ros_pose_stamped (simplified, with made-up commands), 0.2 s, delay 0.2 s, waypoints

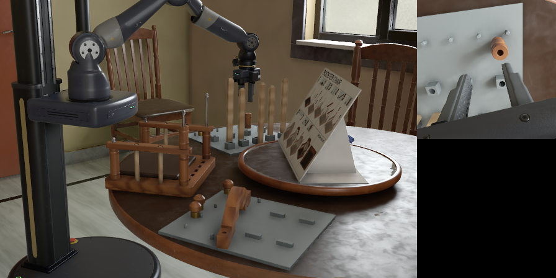R 503 403 127, 0 -1 -100, 38 92 -1, 41. Base. Camera 1131 -1525 535, -36 89 -27, 93 38 1
pose: {position: {x: 0.5033, y: 0.4025, z: 0.1268}, orientation: {x: 0.194, y: 0.981, z: -0.003, w: 0.001}}
gripper: {position: 0.0408}
base: {forward: 0.0000, left: 0.0000, turn_left: 0.000}

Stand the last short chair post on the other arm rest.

pose: {position: {x: 0.5059, y: 0.4246, z: 0.1097}, orientation: {x: 0.193, y: 0.981, z: -0.001, w: 0.002}}
base: {forward: 0.0001, left: 0.0002, turn_left: 0.000}
